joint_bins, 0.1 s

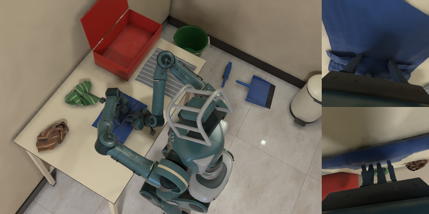R joints 113 7 -119 130 -132 85 -49, 403 -16 45, 76 1 -65, -2 100 -1, 10. L joints 102 6 -111 77 -59 80 63, 440 -15 20, -25 -1 -97, 0 -100 1, 76. Torso joints 263. Base. Camera -59 686 1758, 18 -44 -88, -86 -50 7

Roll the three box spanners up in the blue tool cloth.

127 128 127 128 127 128 129 24 128 128 128 128 128 128 128 175 128 128 128 128
